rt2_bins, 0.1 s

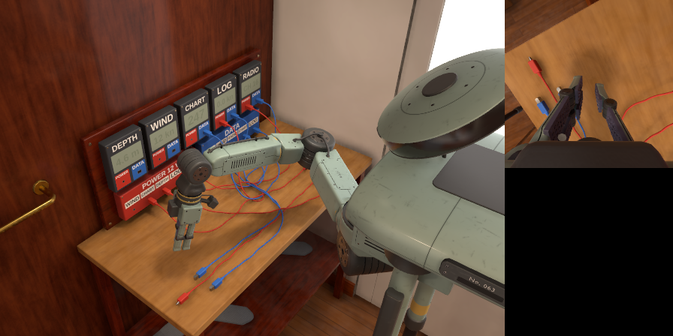R 686 154 891, 12 21 -97, 89 -45 1, 20. Base. Camera -35 736 1832, 50 -62 -61, -78 -63 0

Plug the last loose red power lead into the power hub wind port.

0 115 138 126 128 128 149 212 128 128 128
